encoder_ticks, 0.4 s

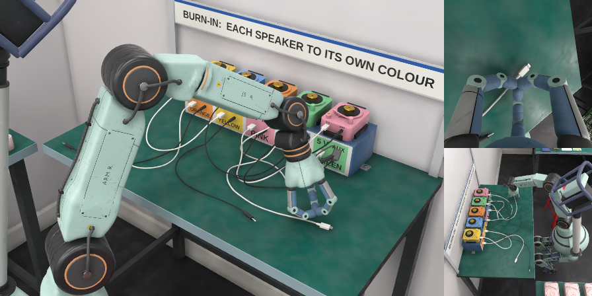R joints 29 6 102 -18 50 132, 416 -299 24, 1 -40 -92, -86 -48 20, 0, tips 0 -9 131, 7 3 131, -7 4 131. Torso joints 11. Base. Camera -481 -704 828, 67 50 -54, 60 -80 1
2374,2115,3209,1840,2614,3553,0,0,-9,131,7,3,131,-7,4,131,11,0,0,2048

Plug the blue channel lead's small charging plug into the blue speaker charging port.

2372,2105,3199,1845,2636,3546,0,0,-6,131,3,2,131,-4,2,131,11,0,0,2048
